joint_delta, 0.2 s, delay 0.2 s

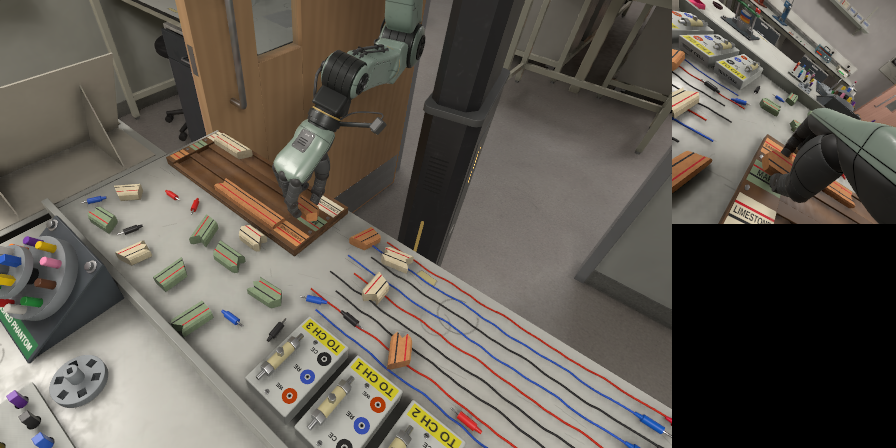R joints -93 -22 128 -11 -71 18, 82 344 69, 0 0 -100, 26 97 0, 16, tips 19 33 149, 20 81 150, 8 55 76, -13 52 67. Torso joints 817. Base. Camera -247 852 637, 31 -62 -72, -88 -48 3

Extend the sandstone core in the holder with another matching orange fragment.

R692510492623516297485t502516496i503484496m500500500r500500500 B500500500
